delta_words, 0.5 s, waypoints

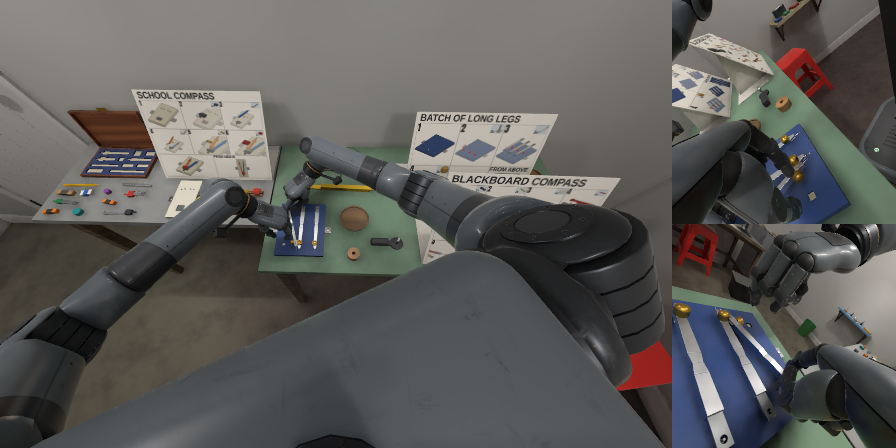R -134 677 442, -12 99 -7, -84 -14 -52, 0, tips 35 77 94, 29 101 123, 6 40 65, -13 38 59. L -173 627 303, -1 100 0, -100 -1 -1, 11, tips 17 -27 124, 25 -65 125, 6 -44 75, -13 -40 67. Base. Head -24 61. Camera 696, 0 88 48, 100 0 0

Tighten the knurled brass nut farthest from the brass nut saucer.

R right 1 down 1 tipaway 0t500500500i502503500m500499500r500500500 L left 1 up 2 near 2 cw 7 close 1t500498499i500500500m500500501r500501500 B500500500
